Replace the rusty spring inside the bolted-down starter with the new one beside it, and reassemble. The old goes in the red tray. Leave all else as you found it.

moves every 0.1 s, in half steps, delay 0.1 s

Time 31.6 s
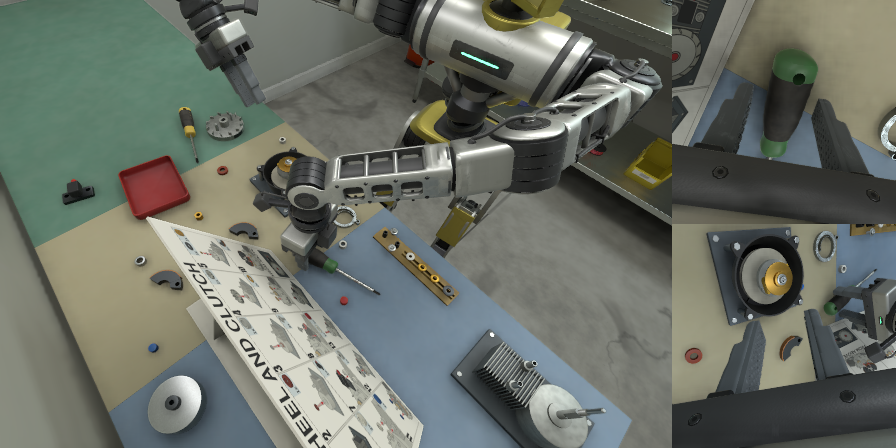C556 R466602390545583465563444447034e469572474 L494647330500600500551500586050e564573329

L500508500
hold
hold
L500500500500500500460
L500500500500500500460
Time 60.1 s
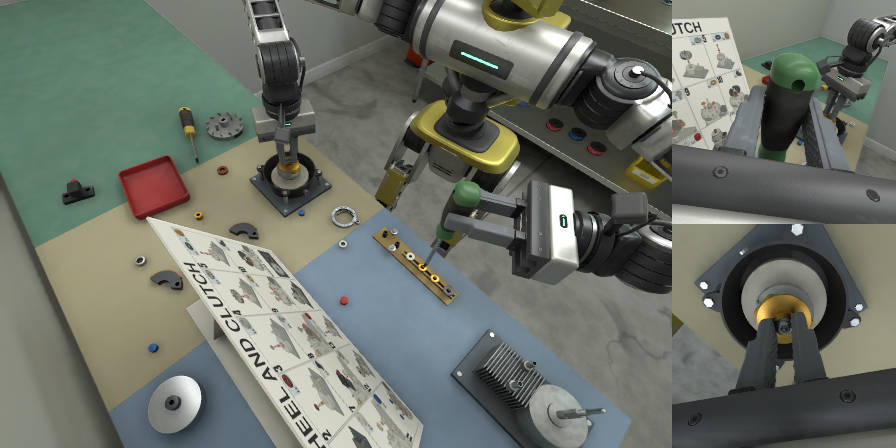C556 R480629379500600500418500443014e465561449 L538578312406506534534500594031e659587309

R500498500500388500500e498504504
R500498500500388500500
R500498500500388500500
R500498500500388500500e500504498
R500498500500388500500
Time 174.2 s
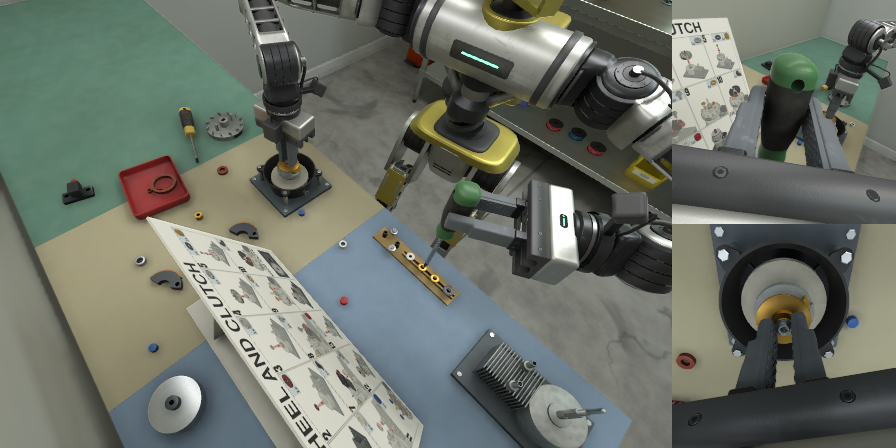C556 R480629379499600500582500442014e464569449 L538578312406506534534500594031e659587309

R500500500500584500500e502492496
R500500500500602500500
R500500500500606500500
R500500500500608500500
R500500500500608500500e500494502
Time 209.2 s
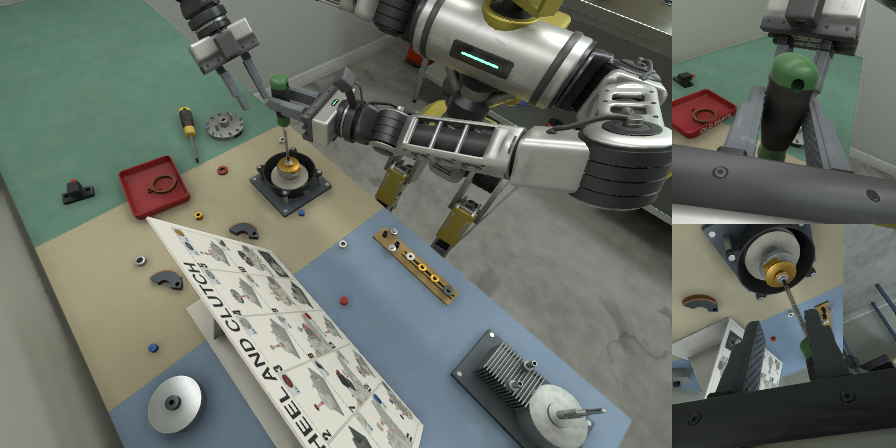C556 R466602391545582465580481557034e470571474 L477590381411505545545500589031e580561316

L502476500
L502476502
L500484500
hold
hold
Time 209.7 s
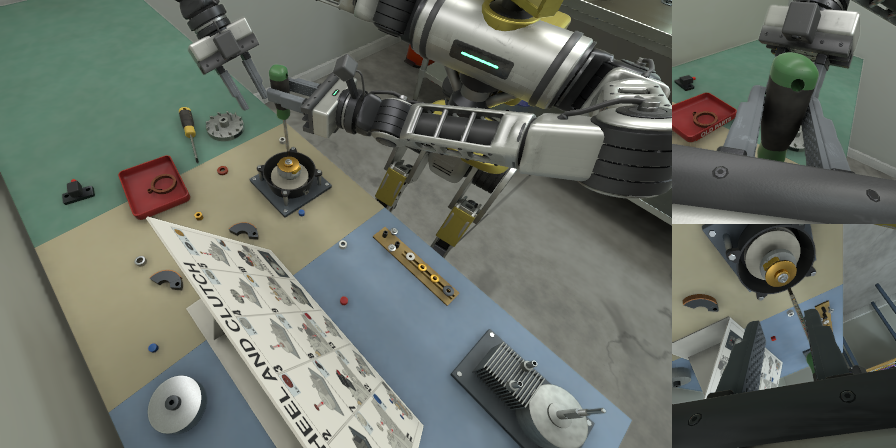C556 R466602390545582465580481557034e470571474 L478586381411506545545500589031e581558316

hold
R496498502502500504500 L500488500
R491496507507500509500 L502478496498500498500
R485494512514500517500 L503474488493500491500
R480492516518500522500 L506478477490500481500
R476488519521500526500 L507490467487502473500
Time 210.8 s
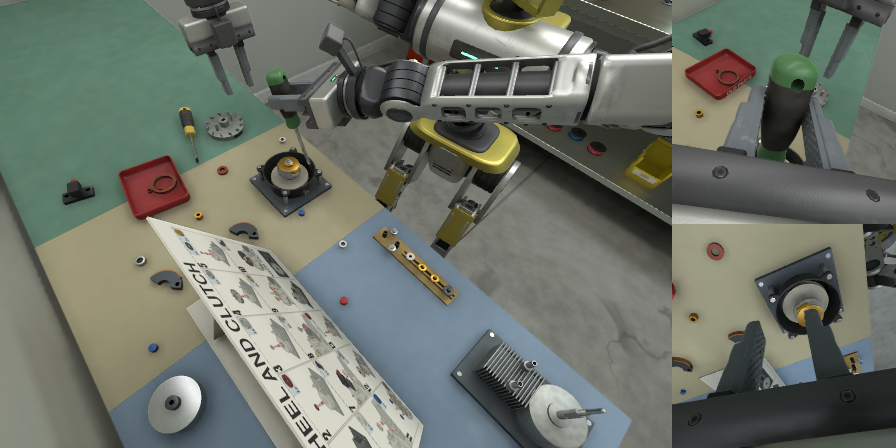C556 R456597398513599490584495553034e469564469 L481584369420542542547500589031e589539321

R481490514516500518500e501482492 L514528458483502468500
R487494509511500513500 L514532456483502468500
L514534456483502468500
L514538456482500466500
L516540458480500466500
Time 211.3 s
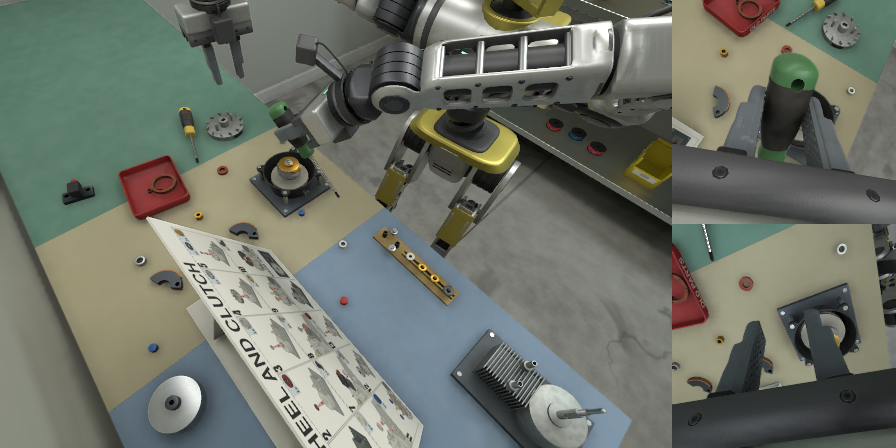C556 R453596401500600500585500553034e469562468 L484592357438570535548500588031e587536325

L516544456481502468500
L516552456483502468500
L516560456483502468500
L516564456481502468500
L516566456481502468500
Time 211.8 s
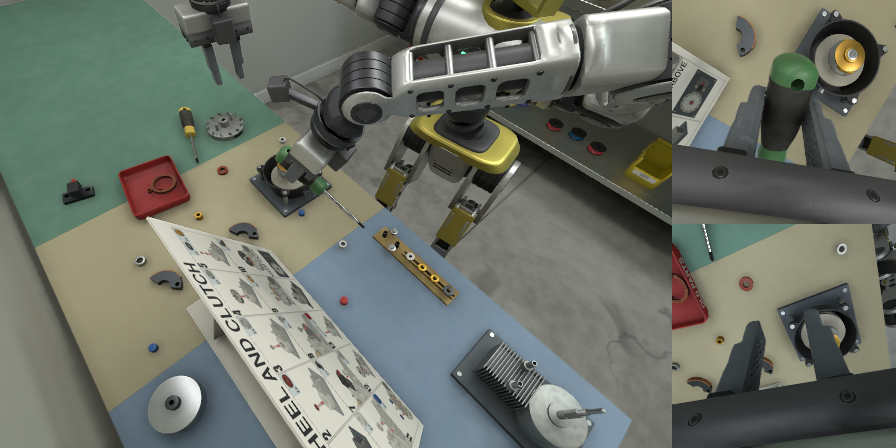C556 R453596401500600500585500553034e469562468 L489607344466592520549499587031e578539330

L518568456481502468500e457542512
L518570456481500468500e458556504
L516572458483500470500e460564502
L514572460483502474500e462566502
L511576471488502479500e472572497
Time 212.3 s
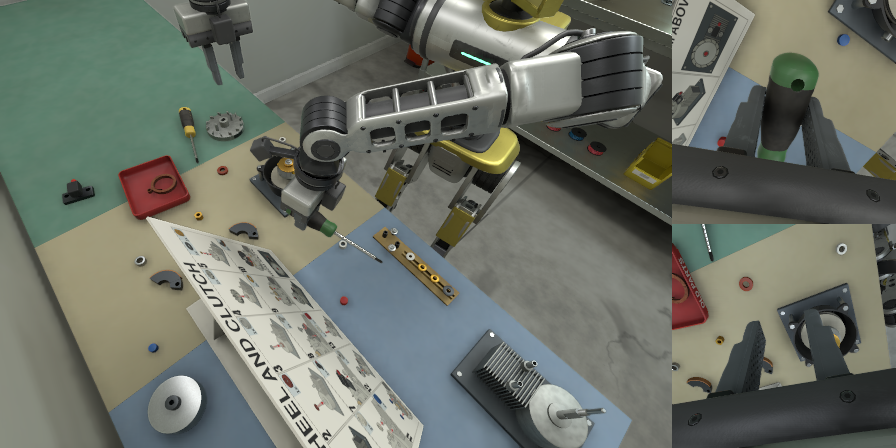C556 R453596401500600500585500553034e469562468 L493624334491599506550499586031e567554332

L506580483493500487500e479570494
L503576492e491562489
L500566498
L500550500498500500500
L500532500
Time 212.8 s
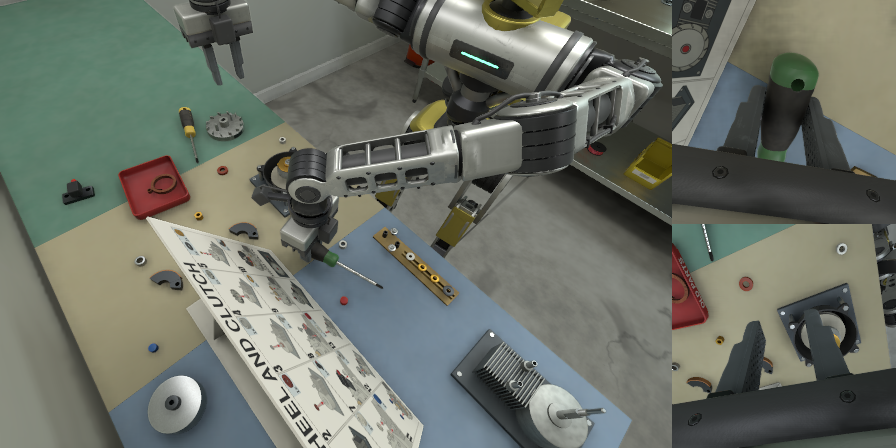C556 R453596401500600500585500553034e469562468 L494644330499600501550499586031e564569330

L500518502e500518496
L500510500e503516494
R500500500
L500500500500500500521
hold
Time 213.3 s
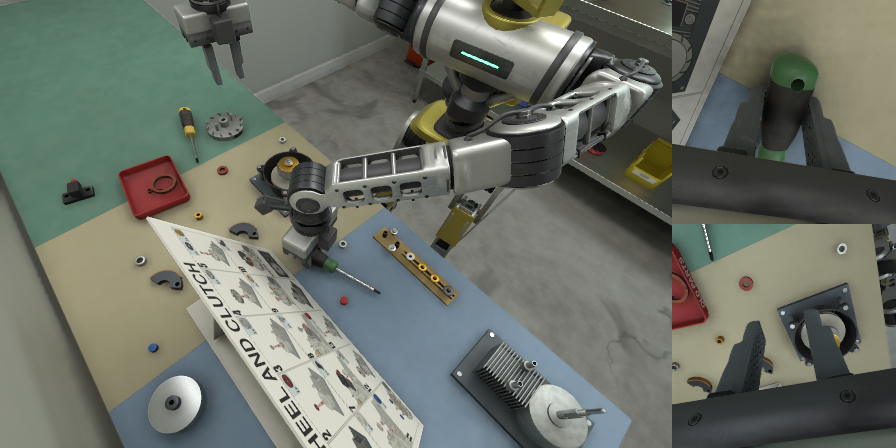C556 R453596401500600500585500553034e469562468 L494648330499600501550500586031e564572330

hold
hold
hold
hold
L498488500
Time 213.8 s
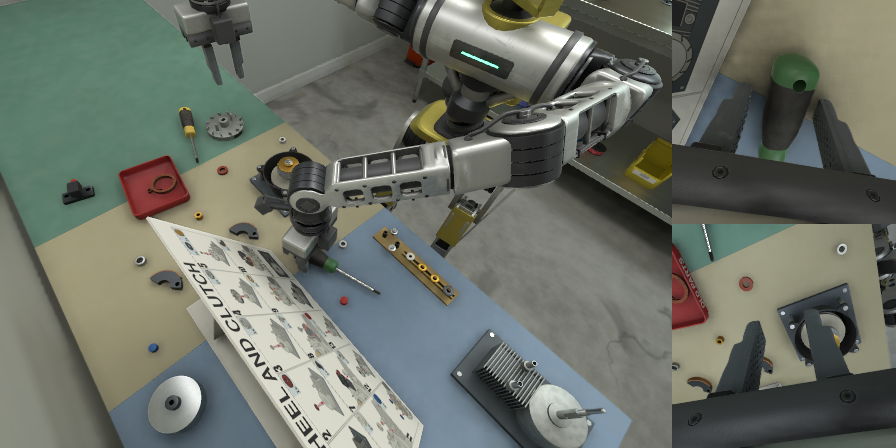C556 R453596401500600500585500553034e469562468 L494648330499600501550500586052e564571330

L498474500
L500452500
L502434500
L500422500
L500426500
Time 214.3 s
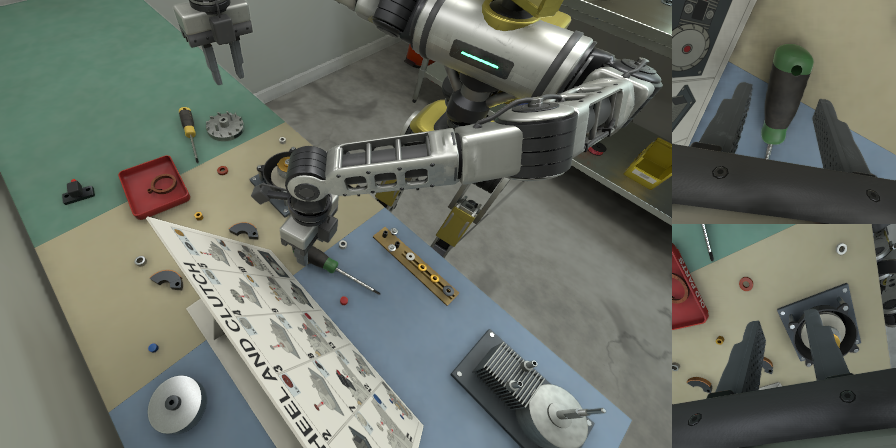C556 R453596401500600500585500553034e469562468 L494634330499600501550500586052e565564330

L500444500
L500464500
L500482500
hold
hold
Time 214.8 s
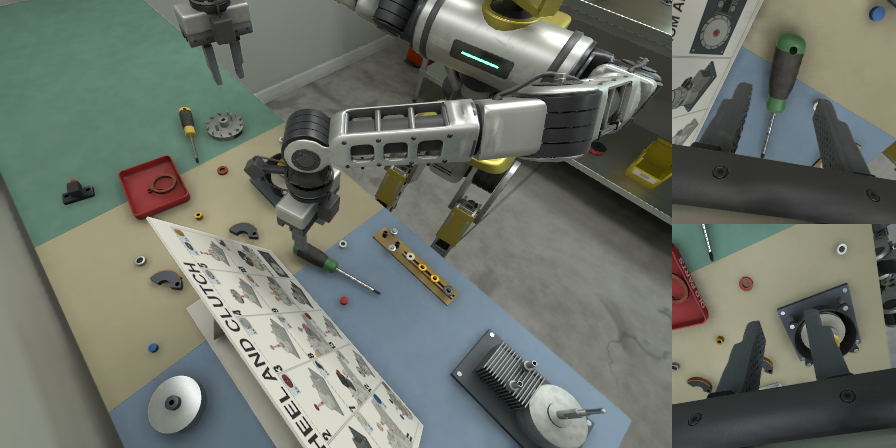C556 R453596401500600500585500553034e469562468 L494625330499600501550500586052e566560330

hold
hold
hold
hold
hold
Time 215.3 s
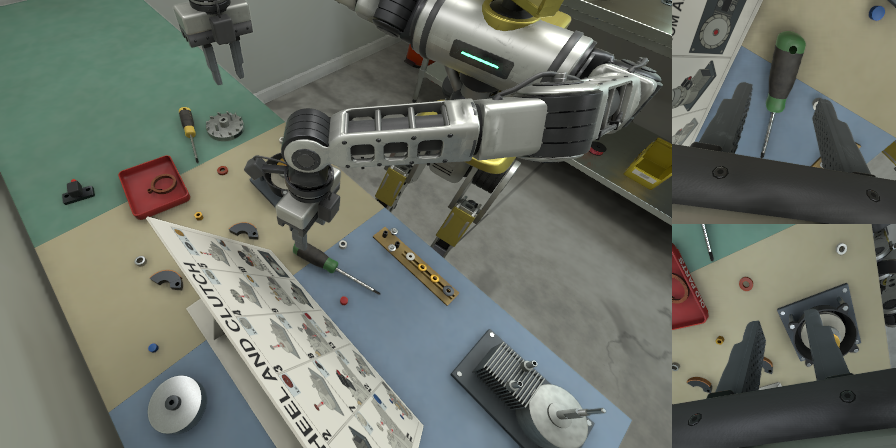C556 R453596401500600500585500553034e469562468 L494625330499600501550500586052e566560330

hold
hold
hold
hold
hold
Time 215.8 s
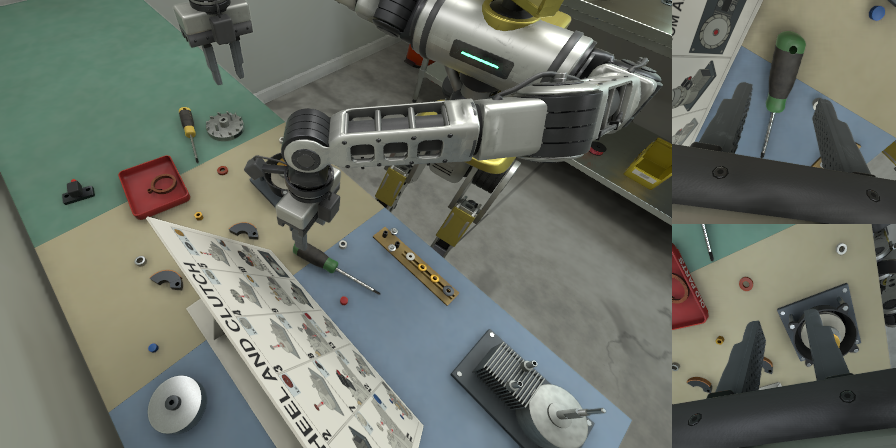C556 R453596401500600500585500553034e469562468 L494625330499600501550500586052e566560330

done
